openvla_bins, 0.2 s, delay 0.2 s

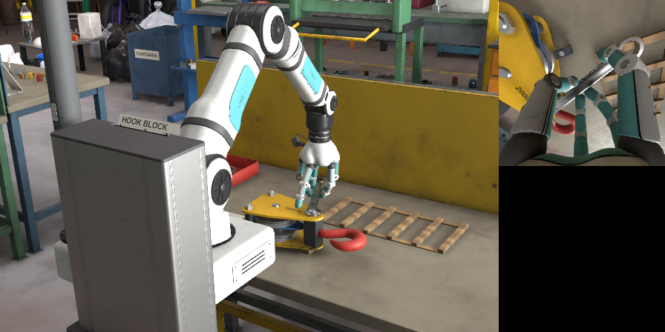R 187 71 1825, 3 93 35, 95 9 -31, 15, tips 0 -23 148, 58 -32 149, 10 6 145, -9 8 144, -98 -32 140. Base. Camera 833, -4 -93 -35

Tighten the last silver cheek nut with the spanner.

124 128 129 127 117 124 1 128 128 128 129 129 128 129 127 128 128 128 128 128 128 128 128 128 128
